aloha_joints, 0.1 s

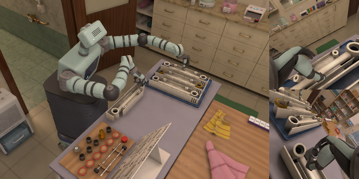R joints 109 33 -70 110 102 -120 136, 490 49 935, 0 -1 -100, 100 5 0, 16, tips 14 18 91, 14 57 92, 5 37 53. L joints 100 56 -73 52 90 -99 138, 748 382 930, 32 -16 -94, -17 -98 11, 66, tips 13 0 104, 18 -79 105, 3 -79 105. Torso joints 137. Base. Camera 821 -1034 1968, -23 68 -69, 93 36 4
[1.751, 0.978, -1.275, 0.914, 1.579, -1.721, 2.410, 0.82, 0.013, 0.000, 0.104, 0.018, -0.079, 0.105, 0.003, -0.079, 0.105, 1.908, 0.577, -1.214, 1.919, 1.789, -2.092, 2.367, 0.20, 0.014, 0.018, 0.091, 0.014, 0.057, 0.092, 0.005, 0.037, 0.053, 0.137, 0.000, 0.000, 0.000]

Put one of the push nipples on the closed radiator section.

[1.752, 0.978, -1.275, 0.916, 1.579, -1.722, 2.411, 0.82, 0.013, 0.000, 0.104, 0.018, -0.078, 0.106, 0.004, -0.078, 0.105, 1.905, 0.487, -1.220, 1.841, 1.733, -2.063, 2.331, 0.02, 0.014, 0.022, 0.089, 0.015, 0.050, 0.089, 0.005, 0.037, 0.054, 0.137, 0.000, 0.000, 0.000]
